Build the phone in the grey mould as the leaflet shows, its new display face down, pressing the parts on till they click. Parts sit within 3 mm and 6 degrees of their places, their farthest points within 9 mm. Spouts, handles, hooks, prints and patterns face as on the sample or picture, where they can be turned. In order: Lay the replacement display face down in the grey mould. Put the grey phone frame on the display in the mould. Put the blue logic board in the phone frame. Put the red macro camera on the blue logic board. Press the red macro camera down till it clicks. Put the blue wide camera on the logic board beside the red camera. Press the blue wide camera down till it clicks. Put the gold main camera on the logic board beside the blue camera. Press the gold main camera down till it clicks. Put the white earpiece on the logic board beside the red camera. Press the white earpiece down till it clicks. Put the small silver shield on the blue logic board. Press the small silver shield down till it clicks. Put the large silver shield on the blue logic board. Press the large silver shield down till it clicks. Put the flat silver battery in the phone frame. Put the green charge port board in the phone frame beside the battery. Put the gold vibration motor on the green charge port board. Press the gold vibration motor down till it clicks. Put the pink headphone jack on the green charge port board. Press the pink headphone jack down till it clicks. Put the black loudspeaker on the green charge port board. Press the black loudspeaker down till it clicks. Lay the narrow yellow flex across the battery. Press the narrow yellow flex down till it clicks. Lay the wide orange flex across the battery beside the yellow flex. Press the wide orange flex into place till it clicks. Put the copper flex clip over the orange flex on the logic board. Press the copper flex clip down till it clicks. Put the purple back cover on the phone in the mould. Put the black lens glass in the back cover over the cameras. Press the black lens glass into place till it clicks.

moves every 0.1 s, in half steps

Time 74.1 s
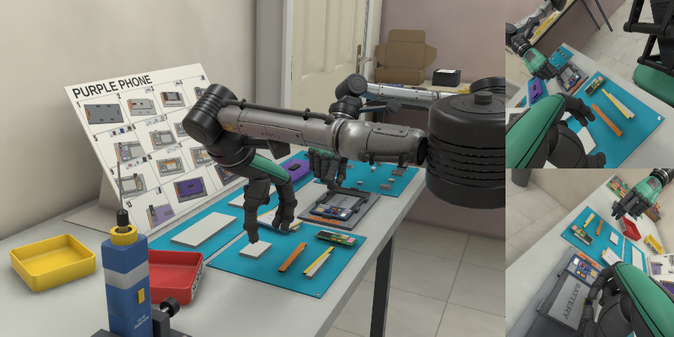C518 R544593504501600500449501414003t518533607i519558608m507544569r490541561l479540555e635552537 L508583435499600500434500425049t515485624i523421625m506421625r490460566l478461560e557532373

R458506433499504502500
R465508445
R472512456500502500500
R480514469
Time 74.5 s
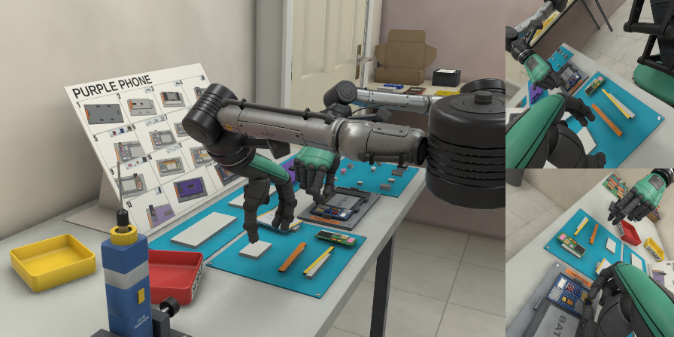C518 R536595492501600500447500415003t518533607i519558608m507544569r490541561l479540555e628552529 L508583435499600500434500425049t515485624i523421625m506421625r490460566l478461560e557532372

R489514482
R495510490
hold
hold
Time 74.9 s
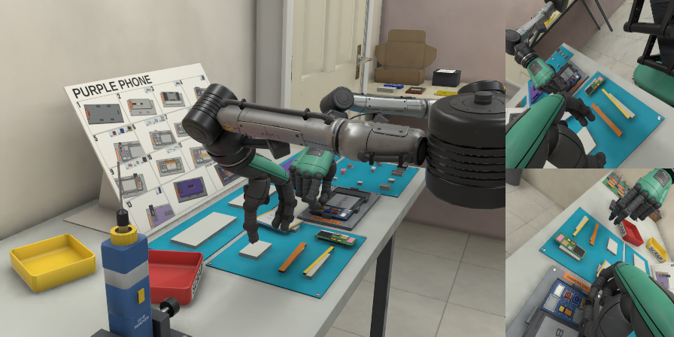C518 R535597490501600500447500415003t518533607i519558608m507544569r490541561l479540555e626552527 L508583435499600500434500425049t515485624i523421625m506421625r490460566l478461560e557532372

R500500500
hold
hold
R500500500498500499500
R500502500495502496500
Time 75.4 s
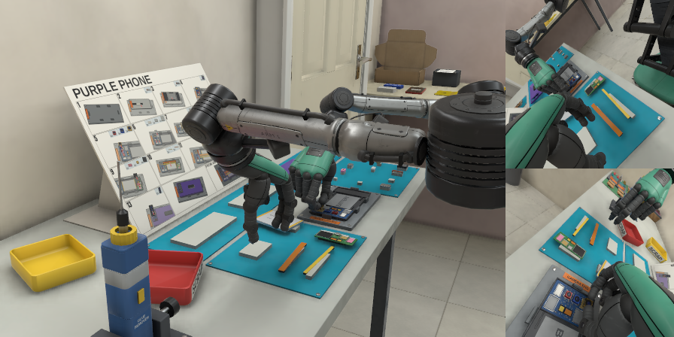C518 R535597490501600500447500415003t518533607i519558608m507544569r490541561l479540555e626553527 L508583435499600500434500425049t515485624i523421625m506421625r490460566l478461560e557532372

R500506500495502496500
R500506500495500496500
R500504500
Ri500498499
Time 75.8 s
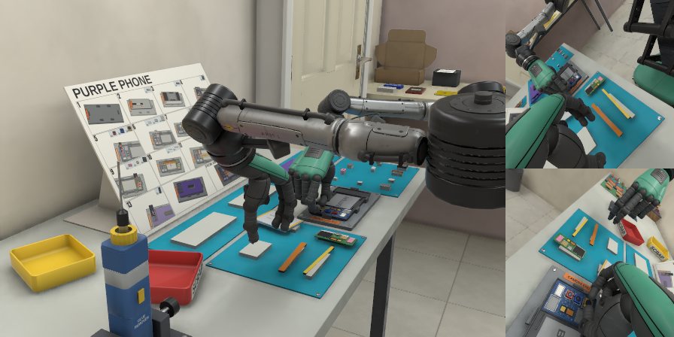C518 R535598489503600496447498415002t518533607i519558608m507544569r490541561l479540555e626553525 L508583435499600500434500425049t515485624i523421625m506421625r490460566l478461560e557532372

Rt500501500i500499500
Rt500499500i500501500
Rt500498500
Rt500497500i500503500
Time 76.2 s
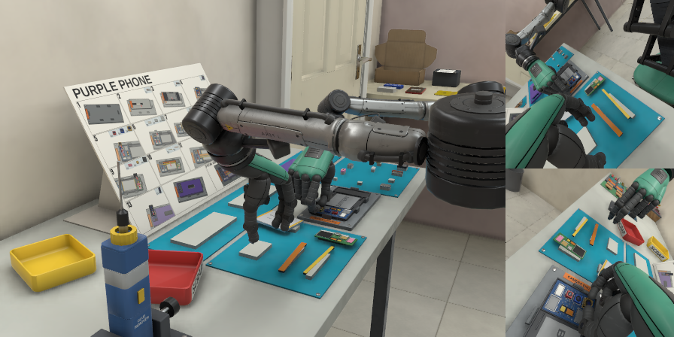C518 R535598490503600496447498415004t518533606i519559608m507544569r490541561l479540555e626553525 L508583435499600500434500425049t515485624i523421625m506421625r490460566l478461560e557532372

Rt500499500i499504500m500500502r500500502l500500501
Ri499503500m500500504l500500502
Rt500501500m500500504r500499503
Rr500500502l500500502
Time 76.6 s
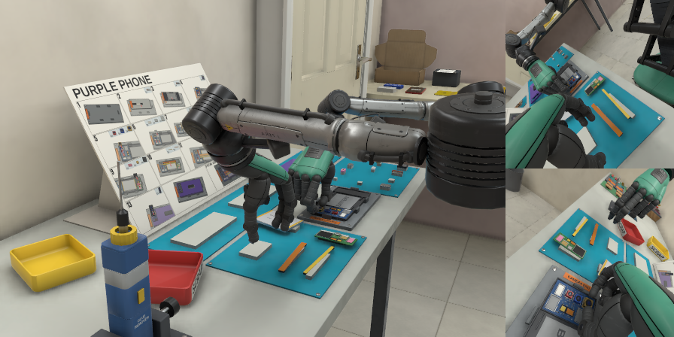C518 R535599490503600496447498415006t518531607i518562608m507543572r490541563l479540557e626553525 L508583435499600500434500425049t515485624i523421625m506421625r490460566l478461560e557532372

Rm500500502r500500502
Rr500500502
Rl500499501
R502498501
R502494501
R500492500t500496500i500503499
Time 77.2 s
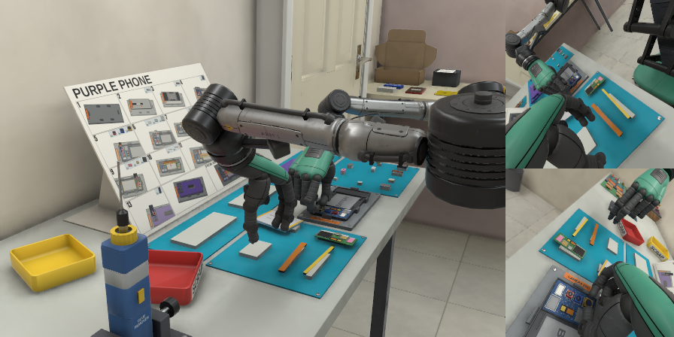C518 R535598490503600496447498415006t518532607i518562608m507543574r490540566l478539559e626553526 L508583435499600500434500425049t515485624i523421625m506421625r490460566l478461560e557532372

R498490499
R498494493501498503500t500497500
R496496486502494507500
R493500481501492511500
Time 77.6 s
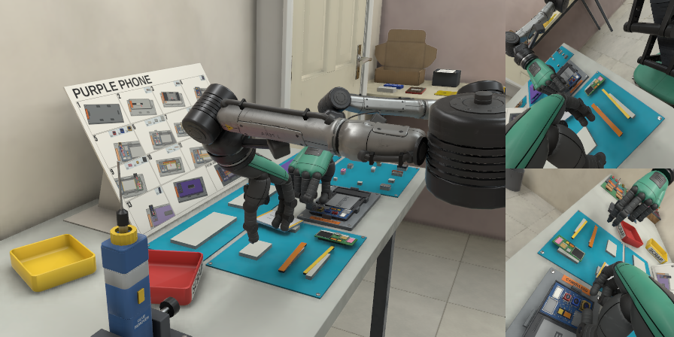C518 R534597488501600497448498415011t518528606i518565607m507543574r490540566l478539559e626553525 L508583435499600500434500425049t515485624i523421625m506421625r490460566l478461560e557532372

R491498482501492511500
R493500487500494508500
R496502492
R499506497
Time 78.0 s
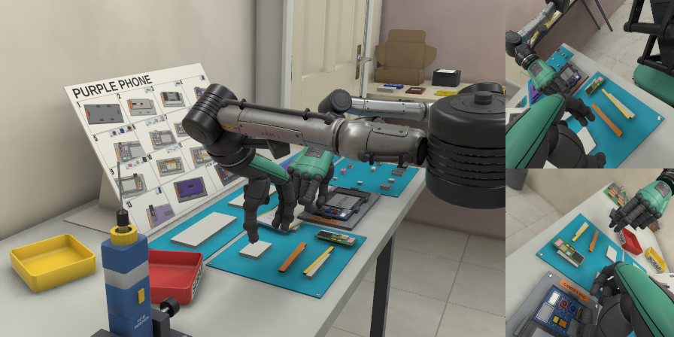C518 R533597486496600497452495413011t518528606i518565607m507543574r490540566l478539559e625553524 L508583435499600500434500425049t515485624i523421625m506421625r490460566l478461560e557532372

R501508498
R500514500
R500520500
R500528500
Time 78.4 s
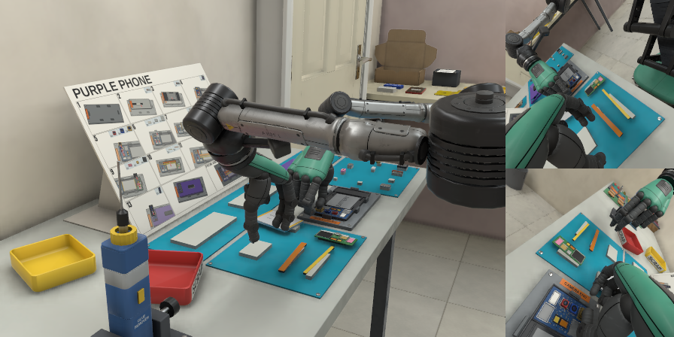C518 R532598486495600497452495413010t518529605i518565607m507543574r490540566l478539559e625554524 L508582435499600500434500425049t515485624i523421625m506421625r490460566l478461560e557532373

R501534498
R501536498
Rt500498504
Rt500497506
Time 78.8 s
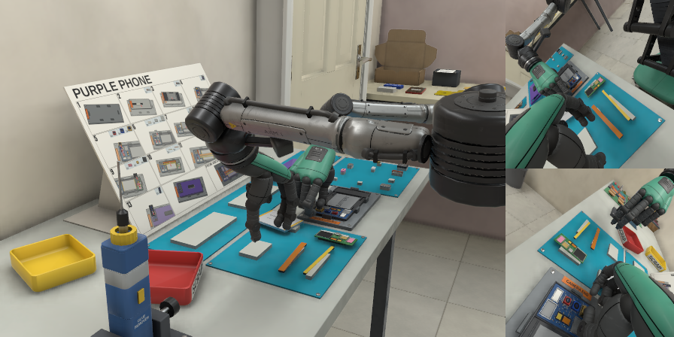C518 R533599486495600497452495413009t517531602i518565607m507543574r490540566l478539559e625554524 L509582435499600500434499425049t515485624i523421625m506421625r490460566l478461560e557532373

Rt500496507
R499522496
R499506496t500495508
R499492496t500495507
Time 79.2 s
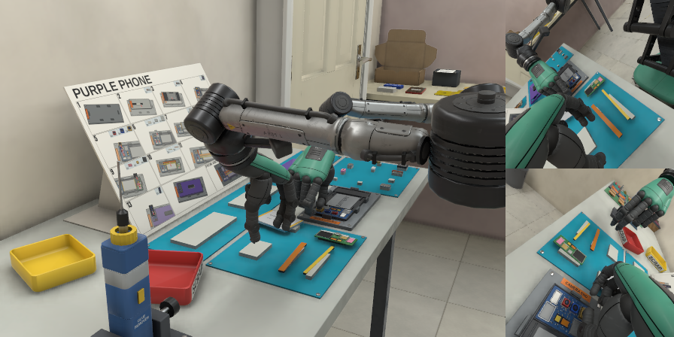C518 R533598486496600498452496412011t517529606i518565607m507543574r490540566l478539559e625554524 L509583435499600500434500425049t515485624i523421625m506421625r490460566l478461560e557532373

R500482500501500498500t501495506e500486508
R505478510503500499500
R512478521505500497500t500499500
R514486521505500497500t500502497
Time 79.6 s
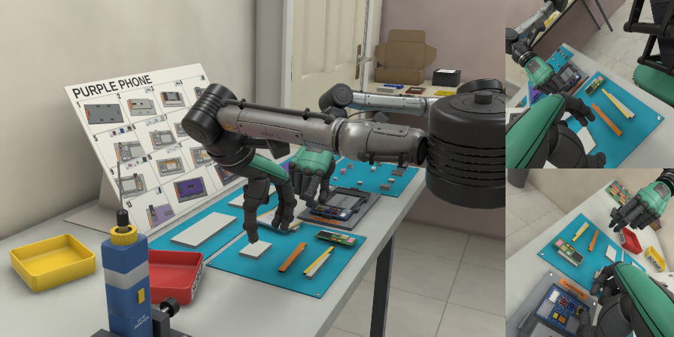C518 R533595487497600499452498412015t518525611i518565607m507543574r490540566l478539559e625552526 L508583435499600500434500425049t515485624i523421625m506421625r490460566l478461560e557532372

Rt500503496
hold
hold
hold
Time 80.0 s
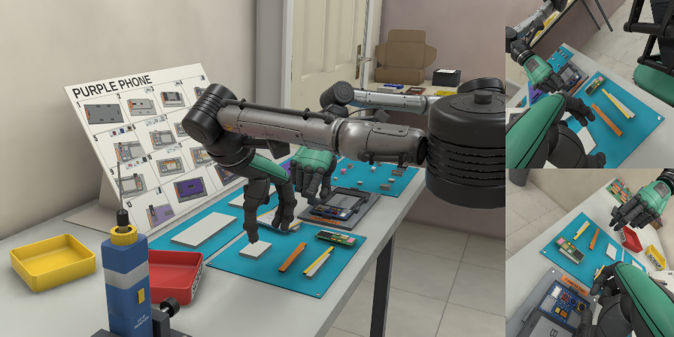C518 R534594489498600501452500412012t518528607i518565607m507543574r490540566l478539559e626551527 L508583435499600500434500425049t515485624i523421625m506421625r490460566l478461560e557532373

R509492513t500502500i500499501
R518484529t500504498i500496499r500500499
R533482556t500501500i500499500r499500500
R548486576
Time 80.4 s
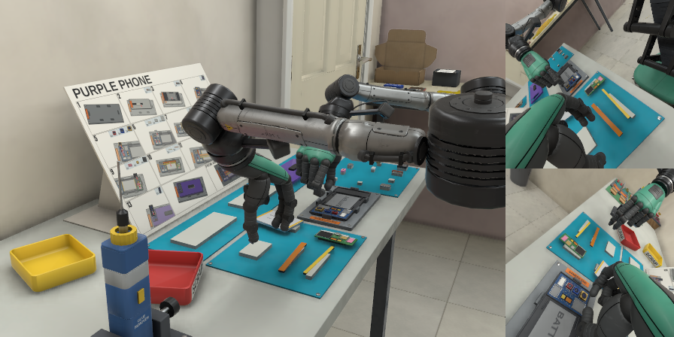C518 R539591497497600501452500412008t518530606i518563607m507543574r490540566l478539559e629551531 L508583435499600500434500425049t515485624i523421625m506421625r490460566l478461560e557532373

R557490593r500500501
R562492599499500497500
R562494599e559494552
R562498599
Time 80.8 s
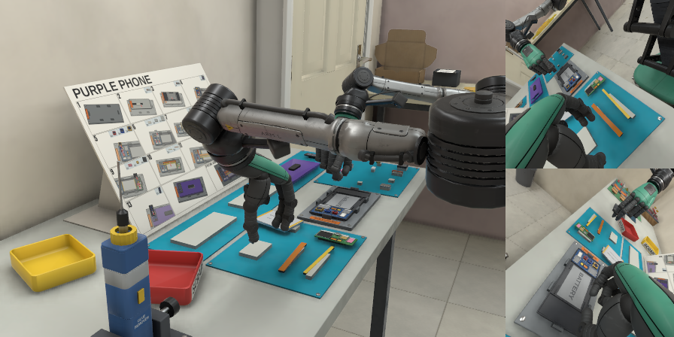C518 R551590516498600500452499413010t518529607i518564608m507543574r490540566l478539559e641552542 L508583435499600500434500425049t515485624i523421625m506421625r490460566l478461560e557532373

R561500601
R561502601499500497500
R562504599
R562506599
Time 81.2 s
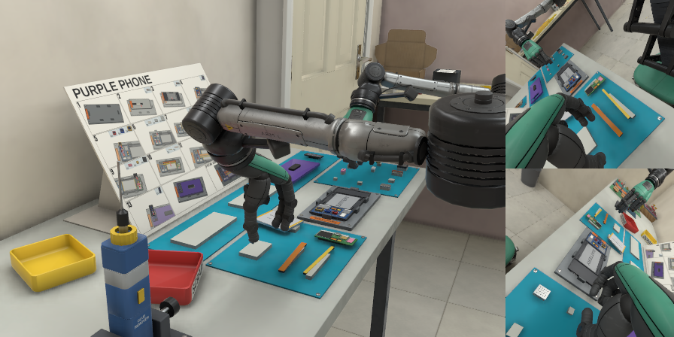C518 R563590536498600500452499413010t518529607i518564608m507543574r490540566l478539559e653551550 L508583435499600500434500425049t515485624i523421625m506421625r490460566l478461560e557532373

R560510596
R557512593e538488520
R548514580499500497500
R541518565
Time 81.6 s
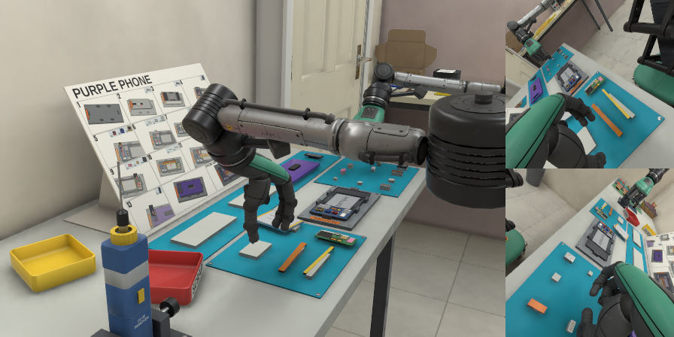C518 R574593554499600499452499413010t518529607i518564608m507543574r490540566l478539559e662549554 L508583435499600500434500425049t515485624i523421625m506421625r490460566l478461560e557532373

R527520542
R515518526
R507512511
hold
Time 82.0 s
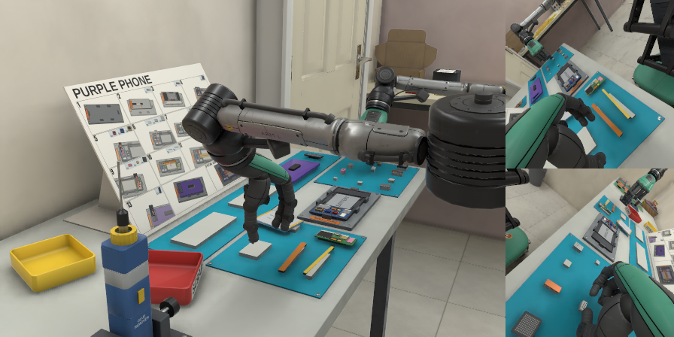C518 R577596559499600499452499412010t518529607i518564608m507543574r490540566l478539559e663550554 L508583435499600500434500425049t515485624i523421625m506421625r490460566l478461560e557532372

hold
hold
R498504499503498499500
R498510499
R498514499
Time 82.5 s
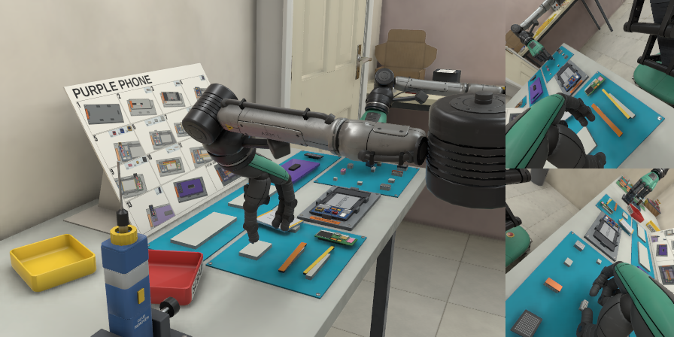C518 R577598559500600500452500412010t518529607i518564608m507543574r490540566l478539559e663550554 L508583435499600500434500425049t515485624i523421625m506421625r490460566l478461560e557532373

R500512500
R500510500
hold
R501504498
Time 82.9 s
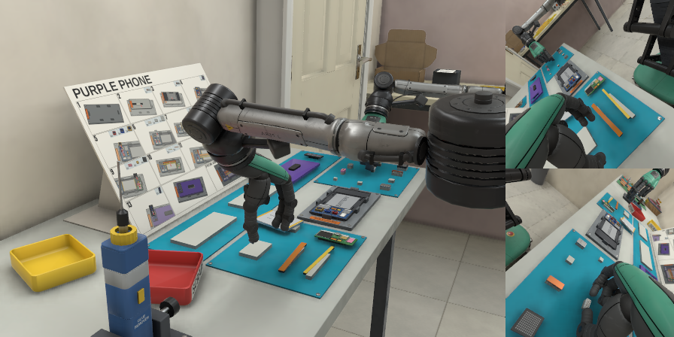C518 R577599559500600500452500412010t518529607i518564608m507543574r490540566l478539559e663551553 L508583435499600500434500425049t515485624i523421625m506421625r490460566l478461560e557532373

hold
Rt500505500i501495501
hold
Ri500495500
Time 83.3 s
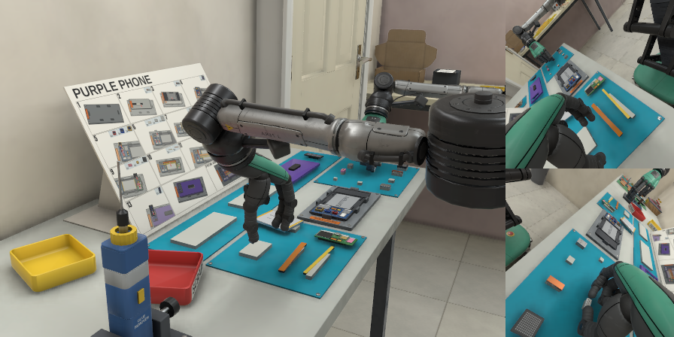C518 R577600559500600500452500412004t518533607i519560609m507543574r490540566l478539559e663551553 L508583435499600500434500425049t515485624i523421625m506421625r490460566l478461560e557532373

Rt500502500i500494500
Rt500500499i500499499
Ri500497498m500500499r500500498
Rm500500497r500500497l501500498
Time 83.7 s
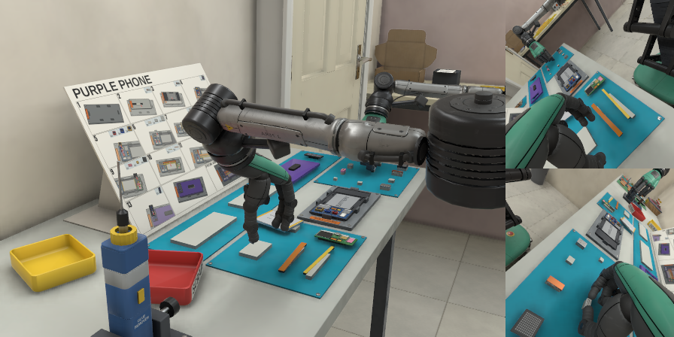C518 R577600559500600500452500412004t518532606i518558608m507543573r490540566l478539559e663551553 L508583435499600500434500425049t515485624i523421625m506421625r490460566l478461560e557532373

Rt500502499i500497499
Rm500500497r500500497l501500497
Rm500500497
Rr500501498l500501498
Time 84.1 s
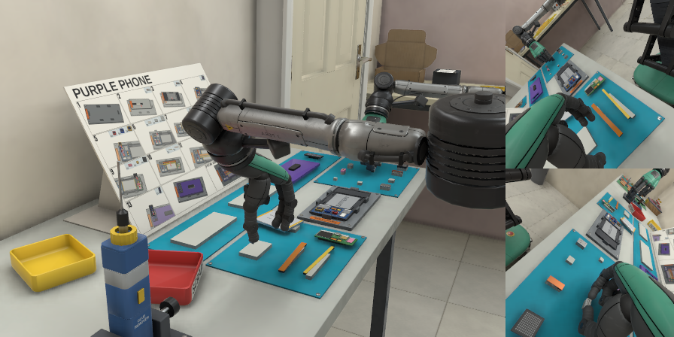C518 R577600559500600500452500412003t518533607i518558608m507544569r490540562l479539556e663551553 L508583435499600500434500425049t515485624i523421625m506421625r490460566l478461560e557532373

R500498500
R497490491
R491480476
R479474452
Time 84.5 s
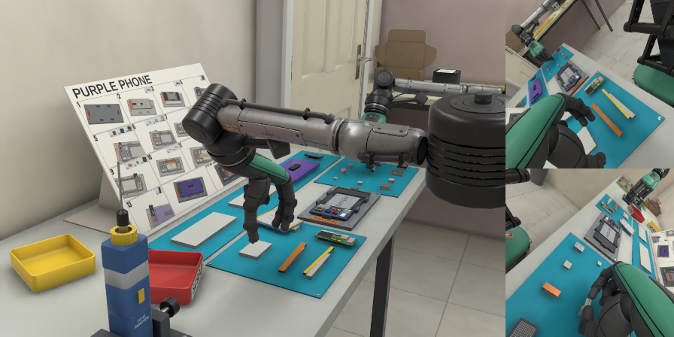C518 R576597556500600500452500412003t518533607i518558608m507544569r490541561l479540555e663551553 L508583435499600500434500425049t515485624i523421625m506421625r490460566l478461560e557532373

R470476428500502500500
R461480408e483502493
R460484400e476504490
R458488399500502500500e471506487
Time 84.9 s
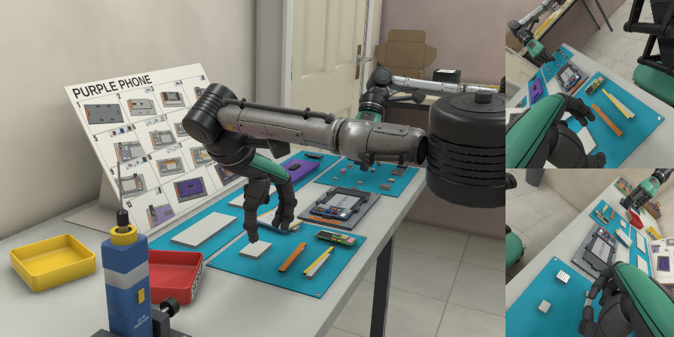C518 R568593538500600501452501413003t518533607i518558608m507544569r490541561l479540555e659551552 L508583435499600500434500425049t515485624i523421625m506421625r490460566l478461560e557532373

R459494397e465510483
R459494397500504500500
R457496397
R456498398
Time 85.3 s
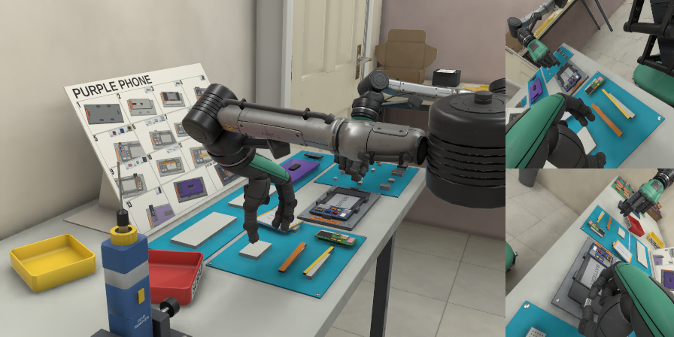C518 R559593517501600501450501414003t518533607i518558608m507544569r490541561l479540555e652553548 L508583435499600500434500425049t515485624i523421625m506421625r490460566l478461560e557532373

R458500399499502502500
R460502400499504502500
R461506402
R464506413500502500500
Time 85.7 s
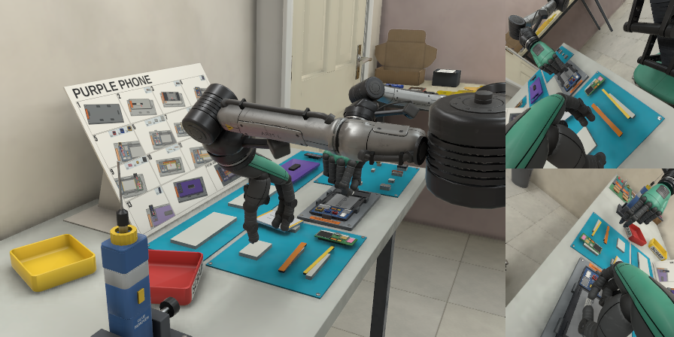C518 R551593497501600500448501414003t518533607i518558608m507544569r490541561l479540555e642555541 L508583435499600500434500425049t515485624i523421625m506421625r490460566l478461560e557532373

R469508425500502500500e461500469
R475510440e470498474
R481512452499502502500
R487512469
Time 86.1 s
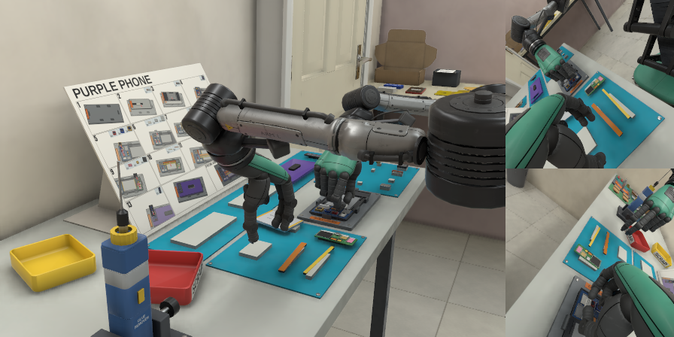C518 R546596485500600500447501415003t518533607i518558608m507544569r490541561l479540555e635555535 L508583435499600500434500425049t515485624i523421625m506421625r490460566l478461560e557532373

R493512481
R496508492
R499502497
hold
hold
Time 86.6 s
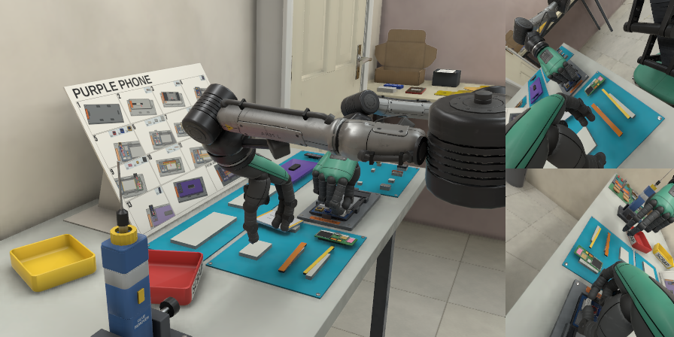C518 R545597484500600500447500415003t518533607i518558608m507544569r490541561l479540555e634556533 L508583435499600500434500425049t515485624i523421625m506421625r490460566l478461560e557532373

hold
hold
hold
R502498501
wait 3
R500502500499500497500
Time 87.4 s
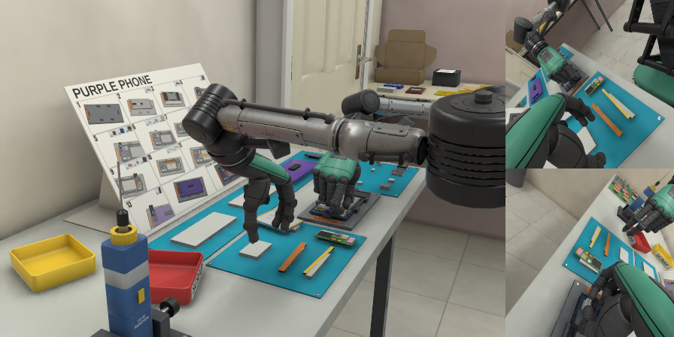C518 R546597484500600500447500415003t518533607i518558608m507544569r490541561l479540555e634556533 L508583435499600500434500425049t515485624i523421625m506421625r490460566l478461560e557532373

hold
R499504502
R500504500501500498500
R500506500
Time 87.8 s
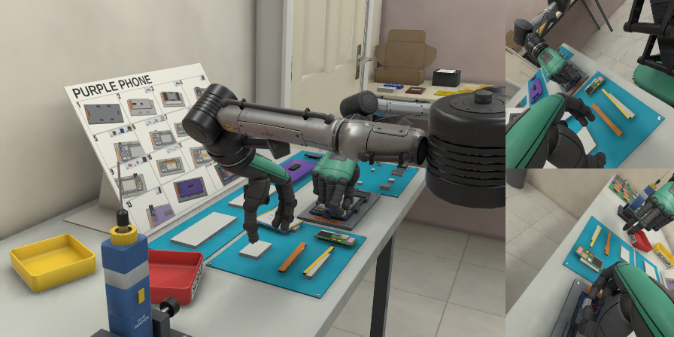C518 R545598484502600500447501415003t518533607i518558608m507544569r490541561l479540555e634556533 L508583435499600500434500425049t515485624i523421625m506421625r490460566l478461560e557532373

hold
R500502500
Rt500501499r500500499
Ri500499500r500500499
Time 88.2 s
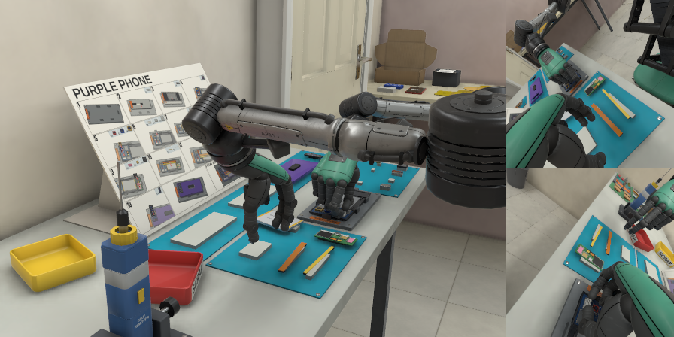C518 R545598484502600500447501415003t518533607i518558608m507544569r490541561l479540555e633556532 L508583435499600500434500425049t515485624i523421625m506421625r490460566l478461560e557532373

Rt500499500i500501500r500500501
Rt500498500i500502500r500500501
Rt500497500i500503500
Rt500498500i499504500m500500502r500500501l500500501
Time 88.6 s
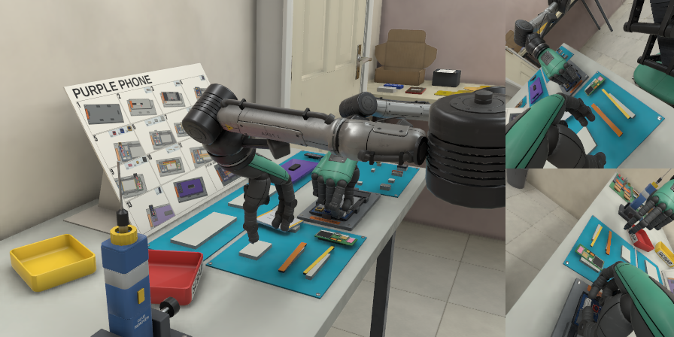C518 R545598484502600500447501415006t518531607i518560608m507544569r490541562l479540555e633556532 L508583435499600500434500425049t515485624i523421625m506421625r490460566l478461560e557532373

Rt500501500m500500504r500500502l500500502
Rt500501500i500501499
Rm500500503r500500502l500500502
Rr500500502
Rm499500502
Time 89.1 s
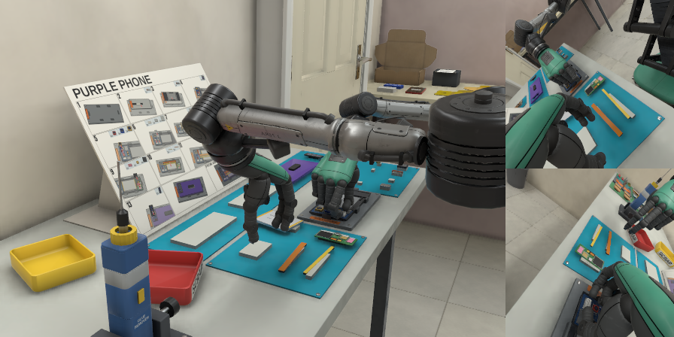C518 R545598484502600500447501415007t518531607i518563608m507543573r490541564l478540557e633556532 L508583435499600500434500425049t515485624i523421625m506421625r490460566l478461560e557532373

Rr500500502l500500501
R500498500
R500494500l500499501
R500490500t500497500i500503500
R501490498l501499501
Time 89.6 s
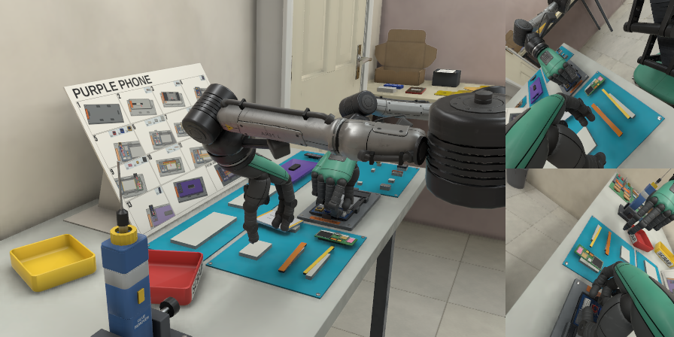C518 R545597484502600500447501415007t518531606i518563608m506543574r491541566l478539559e633556532 L508583435499600500434500425049t515485624i523421625m506421625r490460566l478461560e557532373

R499494496497498503500
R495498488496494505500i499501500
R493500483496494507500
R491500481498494508500
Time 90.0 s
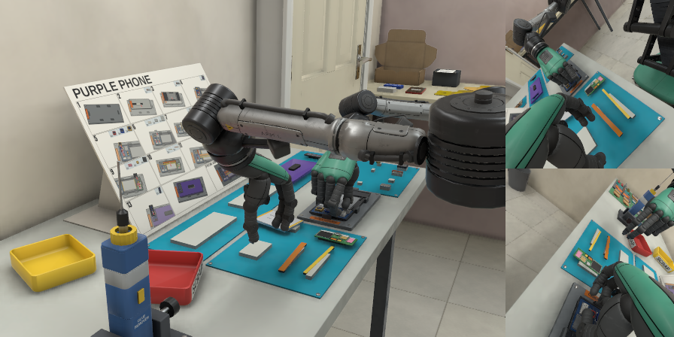C518 R544597482499600498450498414011t518528606i517566608m506543574r491541566l479539560e633557532 L508583435499600500434500425049t515485624i523421625m506421625r490460566l478461560e557532373

R493502487498494506500
R498504493499496504500
R501506498
R501508498
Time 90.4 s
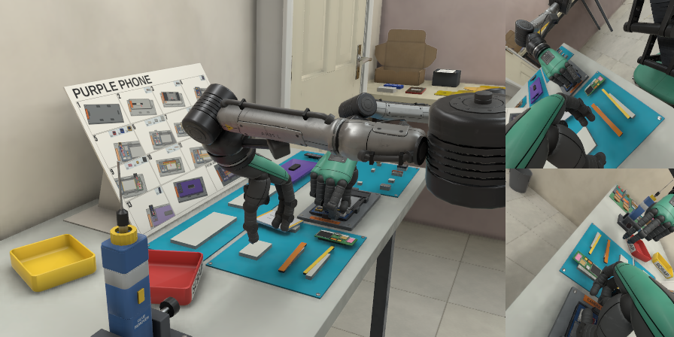C518 R543598480496600497452496412011t518528607i517566608m506543574r491541566l479539560e633558531 L508583435499600500434500425049t515485624i523421625m506421625r490460566l478461560e557532373

R500512500
R500520500
R500526500
R501532498
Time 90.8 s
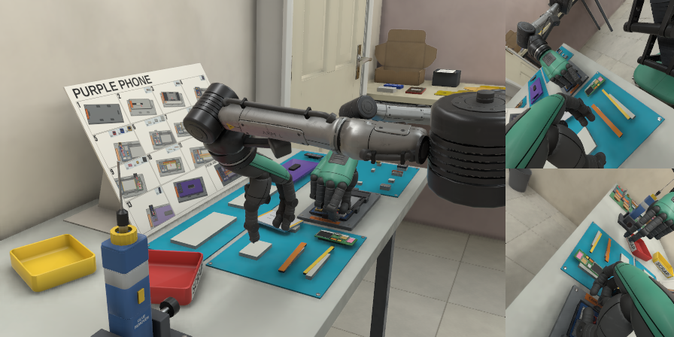C518 R543599480496600497452495413010t518530604i517566608m506543574r491541566l479539560e633558530 L509582435499600500434500425049t515485624i523421625m506421625r490460566l478461560e557532373

R501534498
hold
Rt500496505
Rt500495507
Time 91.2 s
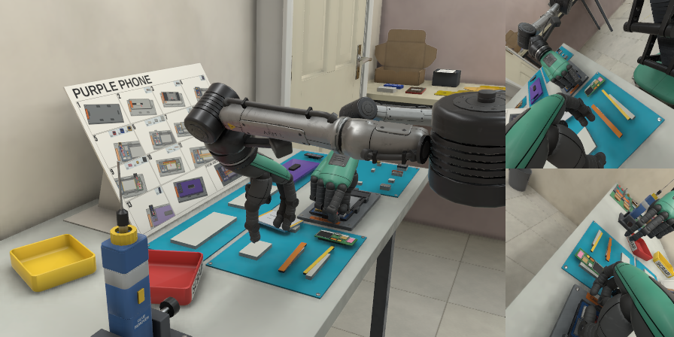C518 R543600480496600497452496413008t517531601i517566608m506543574r491541566l479539560e633558530 L509582435499600500434500425049t515485624i523421625m506421625r490460566l478461560e557532373

R501518498t501494507
R501502498t501494508
R500488500t501493508
R501478503501500498500t502493507
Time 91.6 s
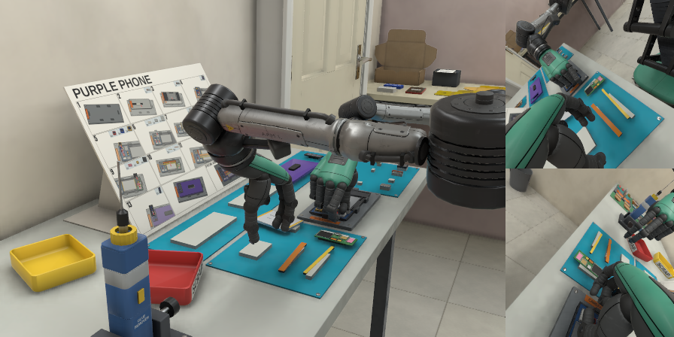C518 R543598480496600498452496412011t517529607i517566608m506543574r491541566l479539560e632558530 L508583435499600500434500425049t515485624i523421625m506421625r490460566l478461560e557532372

R507474511503500499500t501494505
R513478519505500497500t501500500
R512486521505500497500t500504497
R507494513t499505496
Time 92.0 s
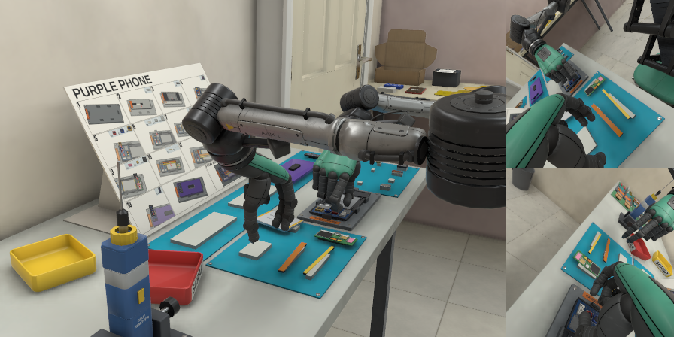C518 R545594483498600500452499412014t518525610i517566608m506543574r491541566l479539560e633556532 L508582435499600500434500425049t515485624i523421625m506421625r490460566l478461560e557532373

Rt499503497
hold
hold
R502492507500508500500t500501500i500498500
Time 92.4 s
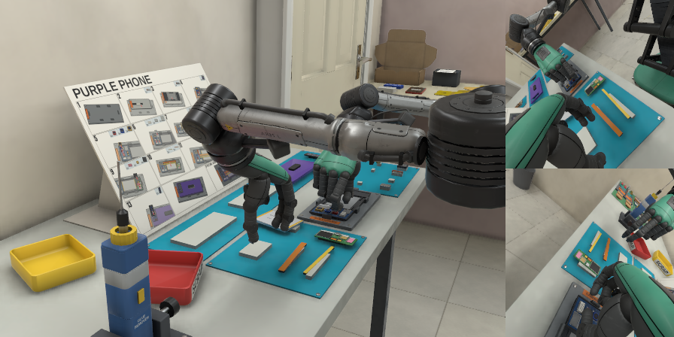C518 R545594483498600501452500412011t517528607i517566608m506543574r491541566l479539560e633556533 L508583435499600500434500425049t515485624i523421625m506421625r490460566l478461560e557532373

R505484518500518500500t500502499i500497499m500500499r500500499
R509480538500528500500t501512495i502488495m500500497r500500497l500500498e527492534
R514482555500536500500t500501499i500498499m501500500r499500500l499500500e539492542
R517484572500540500500t501509496i502491496m500500499r499500499l500500499e549492545
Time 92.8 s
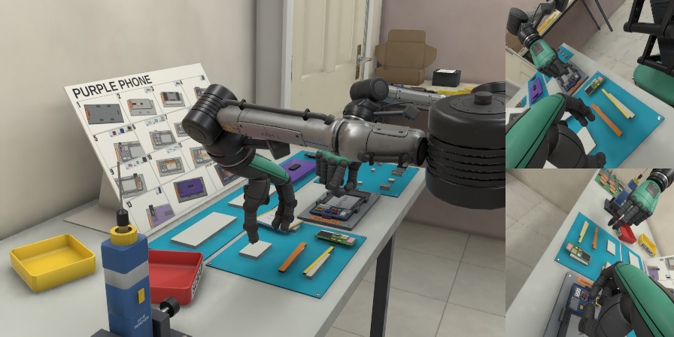C518 R547590492498600501435500424002t518534604i519559605m506543573r490540565l478539559e638555538 L508583435499600500434500425049t515485624i523421625m506421625r490460566l478461560e557532373

R519486581498540499500t500495503i499505503m500500502r500500501l500500501
R521490588500540500500t500496502r500500501
R521494588500542500500
R521494588500542500500
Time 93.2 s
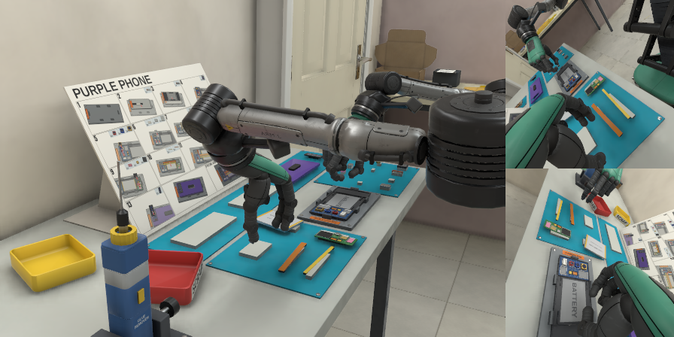C518 R551588509498600501416499446007t518531606i518563608m506543574r490540566l479539560e649554546 L508583435499600500434500425049t515485624i523421625m506421625r490460566l478461560e557532373

R521496588500540500500
R520496590500540500500
R522500591500540500500
R523500589500540500500
